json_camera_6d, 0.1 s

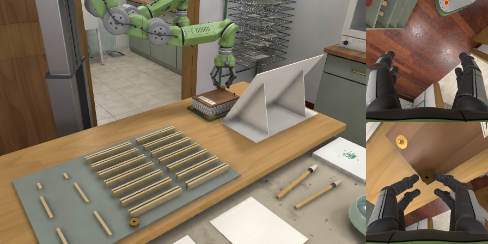R 186 -179 1484, -2 87 49, -100 1 -5, 32, tips 18 -24 146, 18 24 147, -18 24 146, -18 -23 146. L -12 -457 1810, -2 88 48, -96 -16 24, 126, tips 19 74 147, 18 -74 147, -18 -74 147, -18 74 147. Base. Camera 651, 2 -87 -49
{"right": {"position": [0.186, -0.179, 1.484], "rotation": [0.043, 0.486, -0.873, -0.999, 0.005, -0.046], "gripper": 0.032, "thumb": [0.018, -0.024, 0.146], "index": [0.018, 0.024, 0.147], "middle": [-0.018, 0.024, 0.146], "ring": [-0.018, -0.023, 0.146]}, "left": {"position": [-0.012, -0.457, 1.810], "rotation": [-0.288, 0.457, -0.842, -0.958, -0.156, 0.243], "gripper": 0.126, "thumb": [0.019, 0.074, 0.147], "index": [0.018, -0.074, 0.147], "middle": [-0.018, -0.074, 0.147], "ring": [-0.018, 0.074, 0.147]}, "base": [0.000, 0.000, 0.000]}

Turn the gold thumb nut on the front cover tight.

{"right": {"position": [0.177, -0.176, 1.481], "rotation": [0.529, 0.420, -0.737, -0.848, 0.244, -0.470], "gripper": 0.017, "thumb": [0.018, -0.016, 0.146], "index": [0.018, 0.017, 0.147], "middle": [-0.018, 0.017, 0.146], "ring": [-0.018, -0.017, 0.146]}, "left": {"position": [-0.012, -0.457, 1.810], "rotation": [-0.288, 0.456, -0.842, -0.958, -0.156, 0.243], "gripper": 0.126, "thumb": [0.019, 0.074, 0.147], "index": [0.018, -0.074, 0.147], "middle": [-0.018, -0.073, 0.147], "ring": [-0.018, 0.074, 0.146]}, "base": [0.000, 0.000, 0.000]}
